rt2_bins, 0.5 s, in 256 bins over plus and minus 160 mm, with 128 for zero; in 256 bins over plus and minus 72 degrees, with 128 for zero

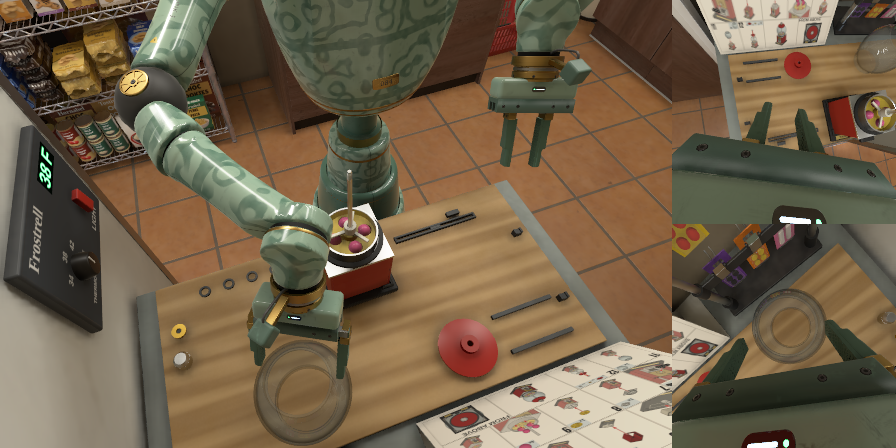R 614 -337 195, 39 -21 -89, -49 -87 -1, 108. L 462 89 291, 52 -22 -83, -38 -92 1, 34. Base. Camera 787 -321 792, -53 16 -84, 34 94 -4

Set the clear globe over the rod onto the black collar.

0 132 122 128 126 125 126 5 128 128 128 128 128 128 177 128 128 128
